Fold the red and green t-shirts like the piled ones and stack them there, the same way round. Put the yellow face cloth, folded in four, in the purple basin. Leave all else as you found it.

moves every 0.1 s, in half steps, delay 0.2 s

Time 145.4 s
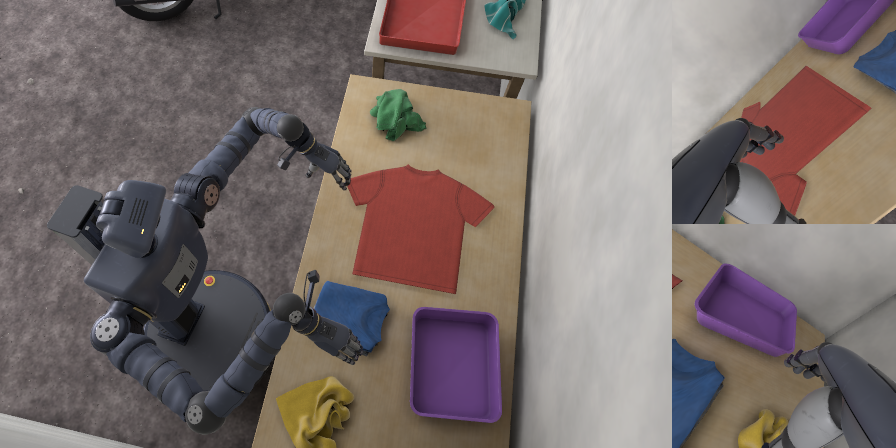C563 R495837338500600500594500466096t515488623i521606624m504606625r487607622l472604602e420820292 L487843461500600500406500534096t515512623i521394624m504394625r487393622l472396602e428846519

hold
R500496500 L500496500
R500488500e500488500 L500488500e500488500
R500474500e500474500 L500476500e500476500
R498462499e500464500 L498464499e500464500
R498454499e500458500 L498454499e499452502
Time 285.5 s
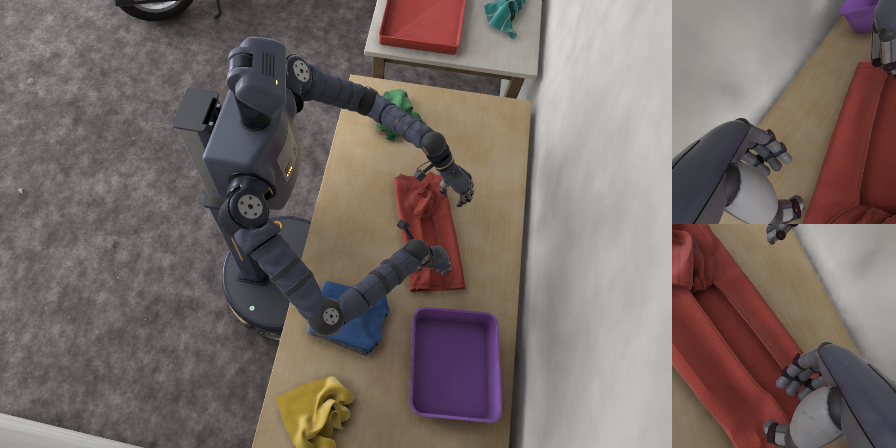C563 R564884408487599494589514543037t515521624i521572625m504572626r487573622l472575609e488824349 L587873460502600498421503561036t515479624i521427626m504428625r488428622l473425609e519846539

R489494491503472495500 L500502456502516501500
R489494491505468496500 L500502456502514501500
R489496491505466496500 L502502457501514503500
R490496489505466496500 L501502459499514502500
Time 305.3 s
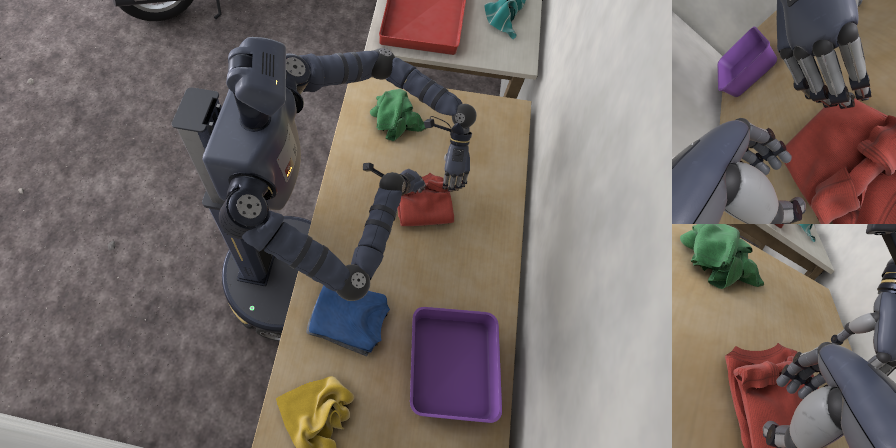C563 R548872467500600500563500577041t515519624i521575625m504575625r488575622l473577609e505826373 L584872479500600499513501599040t515481625i521426625m504426625r488425622l472423609e530818553

R499500497500506500500t500505500i500496500m500495500r500495500l500495500 Lt500495500i500505500m500505500r500505500l500505500
R500500493500512500500 L502500497
R497500489500518500500i500496500 L503500495502502501500t500498500i500501500m499500500
R498500487502522501500t500503500i500499500 L502500492502504501500t500491498i500504499m500502499
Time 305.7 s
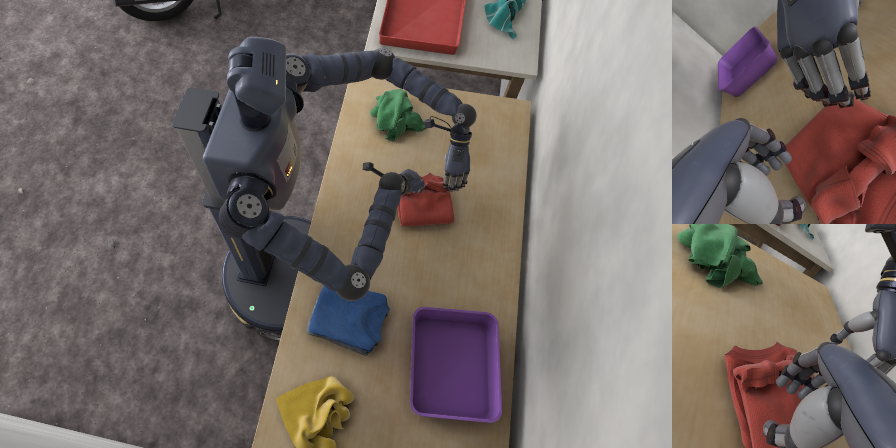C563 R548872467500600500566500576036t515521624i521573625m504572626r488573622l472574609e505826373 L584872479500600499513501599036t515479625i521428625m504428625r488428622l472426609e530818553

R498502483501528503500t501510498i500495499m500497499 L504500489501504503500t500499500i500501500m500501500
R499502481499534502500t500502500i500499500m500499500 L505500487501504503500t500494499i500504500m500503500
R498500483500534500500t500498500e494510499 L504500489502504501500t501491498i500505499m500503500
R498500483502534501500e496508500 L504500489500504500500t500502500i500499500m500500501
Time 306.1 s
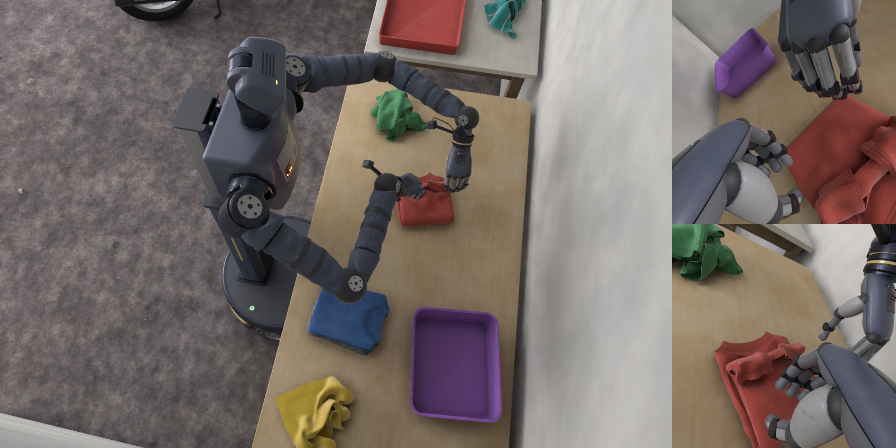C563 R547872464499600501578500562025t515529623i521568625m504569625r488570622l472572609e503828372 L585872477498600500516500599028t515473624i521431625m504430625r488430622l472428609e532818550

R498500483501534503500 L504500489502504501500m500499500
R500502484499534502500 L504500489502504501500
R499502486499534502500 L504502486502504501500
R499502486501534503500 L504502486502502501500
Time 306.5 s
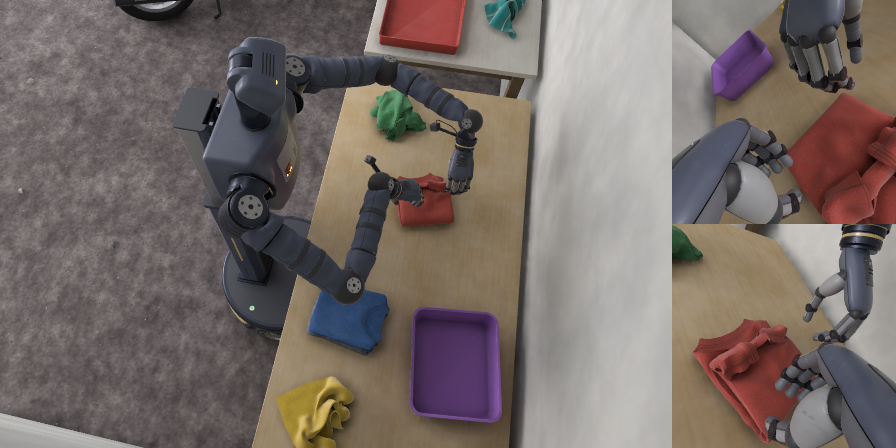C563 R547872461498600502590501543029t515525624i521569625m504569625r488570622l472572609e501831372 L586872475498600501518499598026t515472624i521432625m504431626r488430622l472428609e533818546

R501500487502534501500 L504502486502502501500
R501502487500532500500 L502502485502504501500
R502502489499532502500 L502502485503502502500
R502502492501534503500 L502502485503502502500
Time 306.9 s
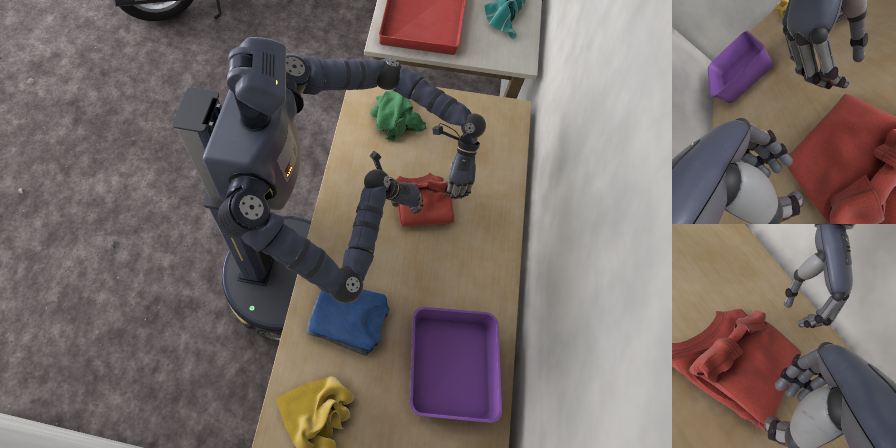C563 R547872457498600504599502515030t515524624i521569625m504569625r488570622l472572609e500834374 L587872471497600502521498598030t515475624i521431625m504431625r488430622l472428609e535818542

R502504492501534503500e502508520 L503502488
R502504492502534501500e502506520 L502502485502502501500
R501502494502534501500 L502502485
R503504495502534501500 L500504484502502501500
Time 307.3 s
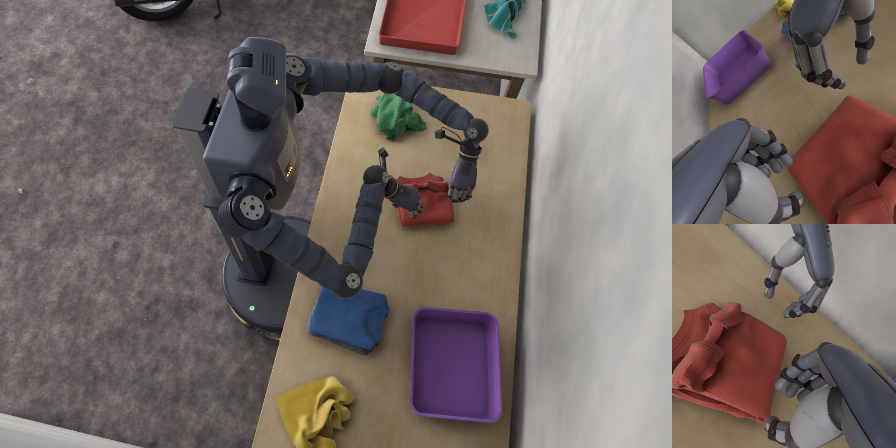C563 R548873455497600505599503489030t515524624i521569625m504569625r488570622l472572609e500837378 L587873468496600504523497597030t515475624i521431625m504431625r488430622l472428609e536817538

R503506495501534503500 L500506484503502502500
R503508495502534504500 L502506485504500500500
R505510496503534502500 L501508482504500500500
R505512496502532501500 L501512482
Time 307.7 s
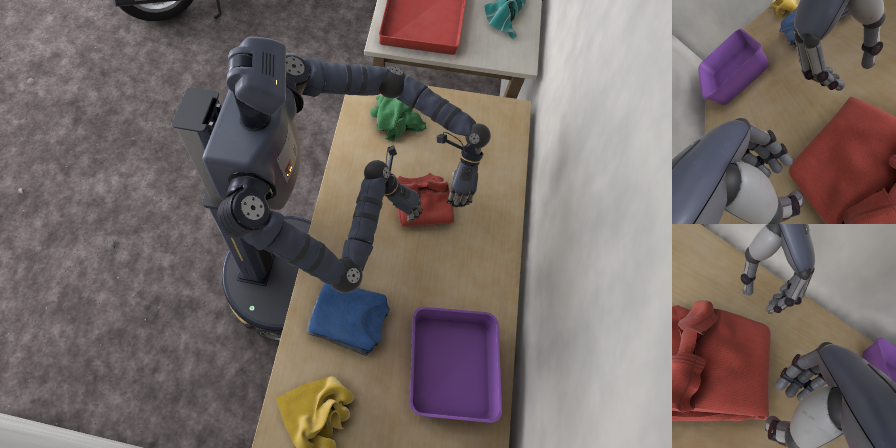C563 R548874454497600507593505464030t515524624i521569625m504569625r488570622l472572609e500839383 L587874465495600507524495597030t515475624i521431625m504431625r488430622l472428609e538817533

R504512493502534501500 L499512481504502500500
R503514495503534502500e498510522 L498514483504500500500
R505514496503534502500 L498514480504500500500
R506514497503534502500 L499516481504500500500
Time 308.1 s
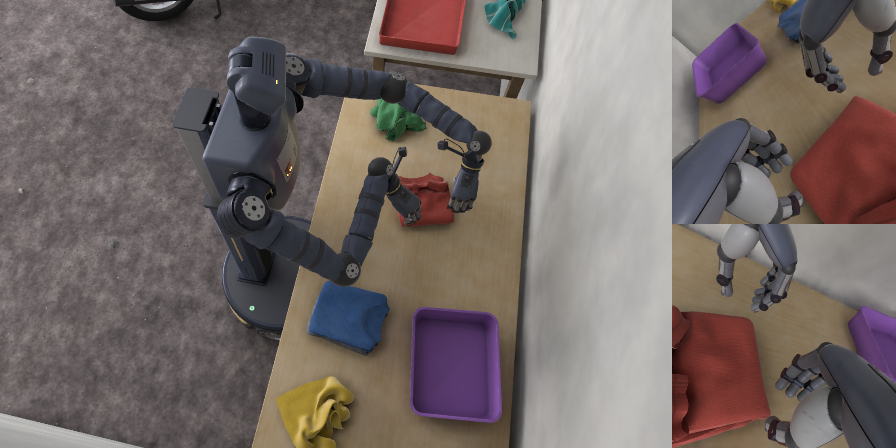C563 R549877453498599510581508442030t515524624i521569625m504569625r488570622l472572609e499843389 L587876461494599510524492597030t515475624i521431625m504431625r488430622l472428609e538818528

R505516496503534502500 L499516478504500500500
R505518496504532500500 L498516480506500501500
R505516496504530500500 L497516482
R504514498504526500500 L500512484504500500500
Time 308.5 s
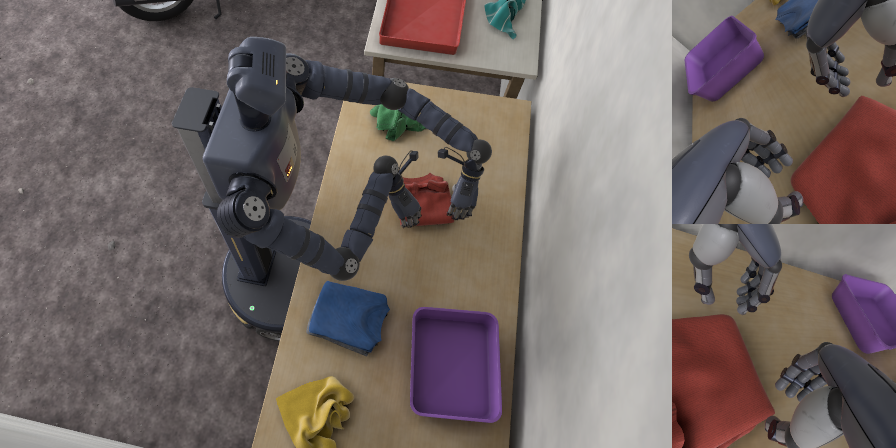C563 R551880452500599514563511423030t515524624i521569625m504569625r488570622l472572609e499845394 L587880457494599513524489596030t515475624i521431625m504431625r488430622l472428609e539818523

R503510499504520500500 L500510488
R503506499502514501500 L501506491
L498504496
R500502500 L498502499
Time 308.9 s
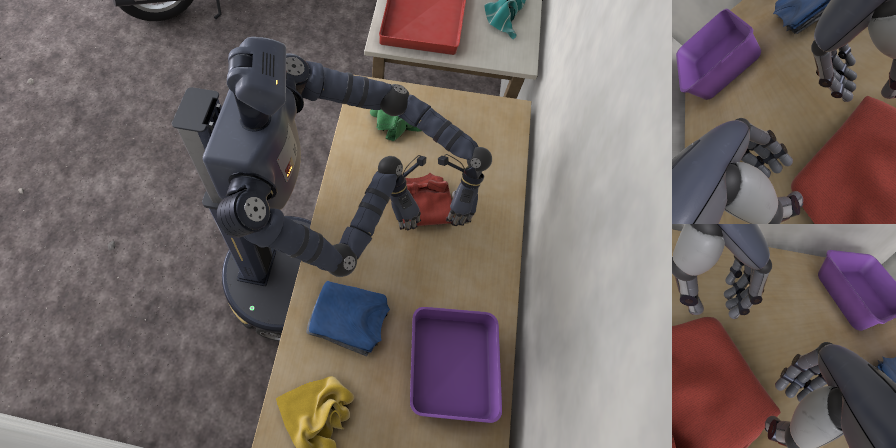C563 R552883452502599517549514414030t515524624i521569625m504569625r488570622l472572609e497848398 L587883454493599516524486596030t515475624i521431625m504431625r488430622l472428609e539819517

hold
hold
R500504500 L500504500
R501508498 L500510500
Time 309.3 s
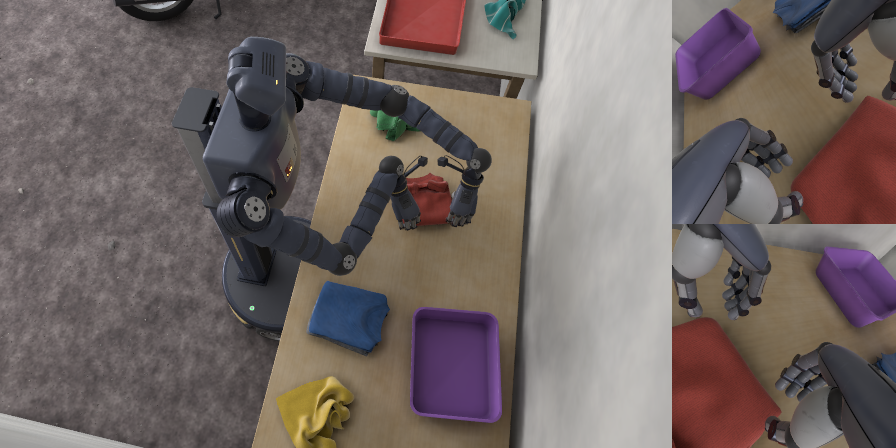C563 R552883452502599517547514413030t515524624i521569625m504569625r488570622l472572609e497848399 L587883454493599516524486596030t515475624i521431625m504431625r488430622l472428609e539819517

R501516498 L499516497
R501522498e499502495 L499520497
R503526499 L498526496
R504528498 L499530497
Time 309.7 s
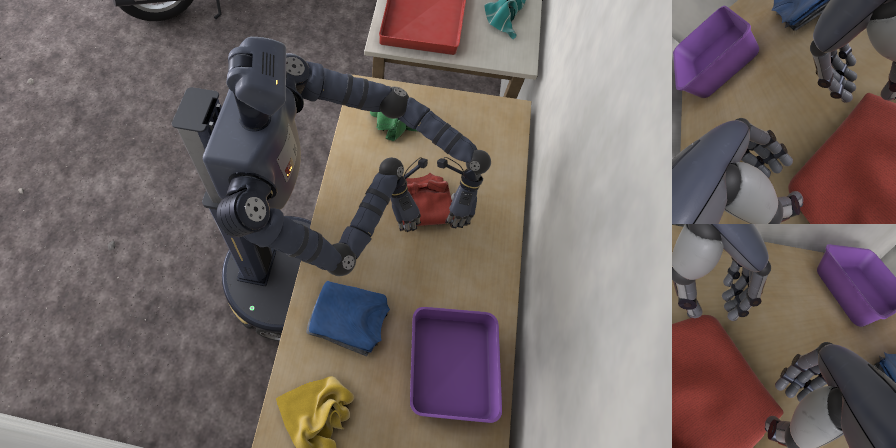C563 R552886451502599517547514413030t515524624i521569625m504569625r488570622l472572609e496848399 L587886454493599516524486596030t515475624i521431625m504431625r488430622l472428609e539820516

R503528499501500498500 L499528497502502501500
R502524497 L499524497
R501518498 L498518496
R501512498 L498512499
